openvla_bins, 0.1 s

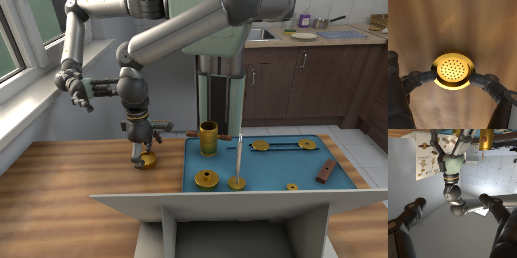R -302 -100 788, 76 34 -55, 65 -43 63, 86, tips 0 -53 145, 23 102 129, 0 51 146, -23 102 129. L -151 88 758, 2 82 57, -15 57 -81, 46, tips 0 34 130, 23 -88 141, 0 -30 132, -23 -78 145. Base. Camera 505, -3 -84 -55

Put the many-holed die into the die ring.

128 128 128 128 128 128 175 128 128 128 128 128 128 128 128 128 128 128 128 128 128 128 128 128 128 100 128 128 128 128 130 129 128 127 128 128 128 128 128 128 128
